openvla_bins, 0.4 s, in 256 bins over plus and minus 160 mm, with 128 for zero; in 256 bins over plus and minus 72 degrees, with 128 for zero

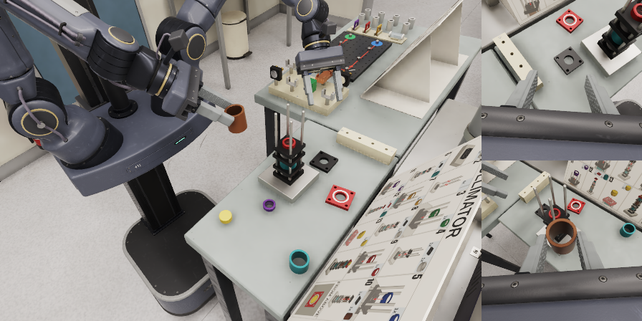R -28 -96 630, 83 37 41, 3 72 -70, 39. L 213 -157 810, 15 99 2, -99 16 -2, 62. Base. Camera 630, -9 -69 -72

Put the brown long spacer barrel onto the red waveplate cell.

157 104 123 128 130 127 84 128 128 128 128 128 128 144 128 128 128
